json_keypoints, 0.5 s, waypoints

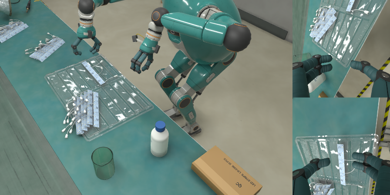R 613 -19 72, 19 9 -98, -97 -15 -20, 48, tips 0 -33 130, 12 32 131, -12 32 131. L 468 288 136, 46 15 -87, -74 -47 -48, 39, tips 0 29 129, 12 -28 131, -12 -27 130. Camera 828 1095 861, -31 -64 -70, -90 44 0
{"right": {"points": [590.5, -30.0, 189.6, 646.0, -14.2, 79.1, 580.3, -24.3, 65.5], "thumb": [0.0, -33.1, 129.6], "index": [11.5, 31.6, 131.0], "middle": [-11.5, 32.2, 130.9]}, "left": {"points": [412.0, 270.0, 240.6, 445.8, 274.0, 121.9, 489.7, 301.9, 149.9], "thumb": [0.0, 28.7, 129.4], "index": [11.5, -27.6, 130.7], "middle": [-11.5, -27.4, 130.5]}}

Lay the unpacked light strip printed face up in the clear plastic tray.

{"right": {"points": [558.1, -44.4, 203.6, 630.3, -21.4, 104.5, 567.5, -30.0, 80.0], "thumb": [0.0, -33.0, 129.6], "index": [11.5, 32.5, 130.8], "middle": [-11.5, 32.5, 130.8]}, "left": {"points": [412.1, 269.7, 240.8, 445.9, 273.8, 122.0, 489.5, 301.9, 150.0], "thumb": [0.0, 29.0, 129.4], "index": [11.5, -27.0, 130.6], "middle": [-11.5, -27.5, 130.4]}}
